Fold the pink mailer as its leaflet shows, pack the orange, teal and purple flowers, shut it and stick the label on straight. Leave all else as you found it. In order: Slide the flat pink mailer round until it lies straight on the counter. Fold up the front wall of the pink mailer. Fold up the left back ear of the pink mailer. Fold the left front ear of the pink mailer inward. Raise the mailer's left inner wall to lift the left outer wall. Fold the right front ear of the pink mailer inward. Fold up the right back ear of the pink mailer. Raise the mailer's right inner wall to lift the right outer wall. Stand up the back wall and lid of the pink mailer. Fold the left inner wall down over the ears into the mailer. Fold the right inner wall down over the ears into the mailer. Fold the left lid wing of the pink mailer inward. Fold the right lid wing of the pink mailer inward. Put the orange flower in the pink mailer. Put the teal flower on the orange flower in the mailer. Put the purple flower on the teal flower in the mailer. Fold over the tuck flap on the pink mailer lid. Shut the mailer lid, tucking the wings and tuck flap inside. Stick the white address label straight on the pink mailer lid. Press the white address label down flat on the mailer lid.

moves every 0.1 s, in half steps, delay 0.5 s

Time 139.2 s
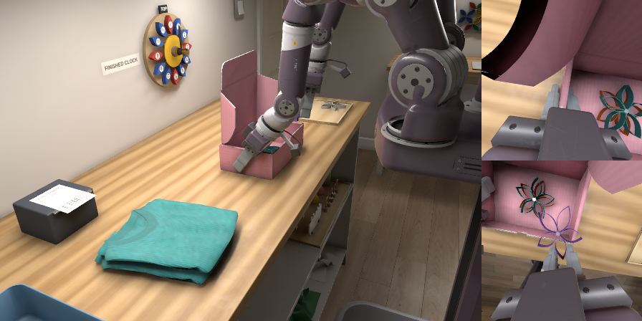C526 R541595520487599503508499600020e584476514 L494616488446581522544505590015e539502463

R502500499500500500509
R498506501e503510501
R489530505
R483554511
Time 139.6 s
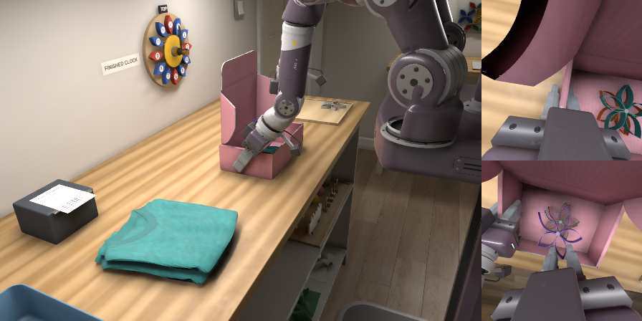C526 R525597511487599501505500600020e573482509 L494616488446581522544505590015e539502463

R487562509
R495558503
R502546499
R501532497501498502516
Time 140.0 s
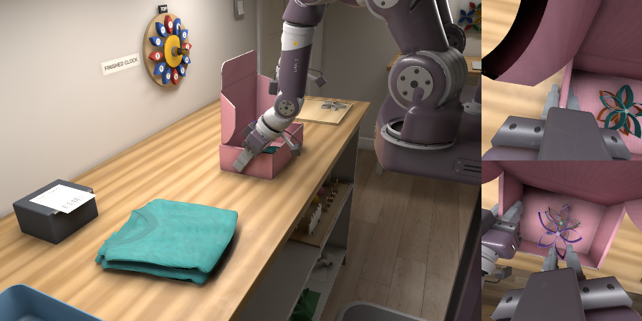C526 R524598511486599501505500600020e573483509 L494616488446581522544505590015e539502462

R502516499
R502506499
hold
hold
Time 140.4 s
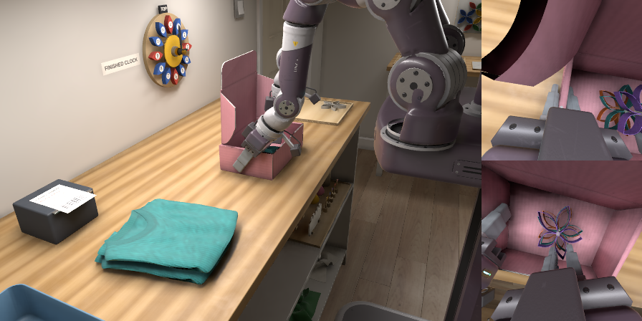C526 R522611513487599501505500600020e565492510 L494616488446581522544505590015e539502462

hold
hold
hold
R501498502
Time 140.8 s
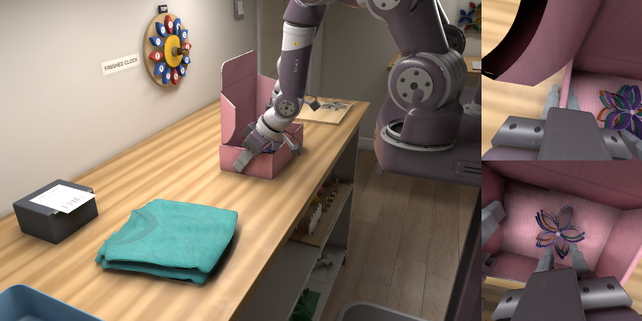C526 R522614513486599501504500600036e563495510 L494616488446581522544505590015e539502462

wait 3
R504450498501502511491
R505402497500504522482
R506382499501506533500
R504382503500508540492
R498382510499510543500
